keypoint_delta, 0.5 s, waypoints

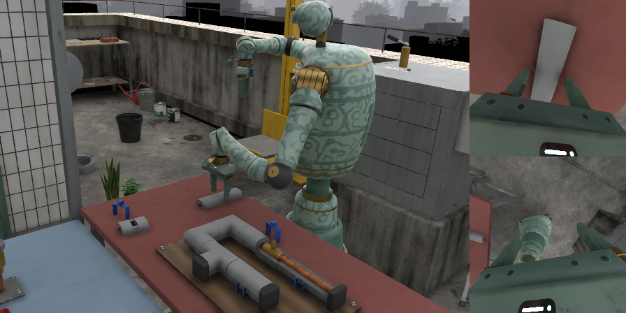R 56 463 2034, 0 100 0, 27 0 96, 110. L -32 731 1524, 0 100 -1, -63 1 78, 70. Base. Camera 768, 1 36 93, 100 -3 0

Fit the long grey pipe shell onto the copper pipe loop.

R499500500 L500524500499500500499500500 B500500500
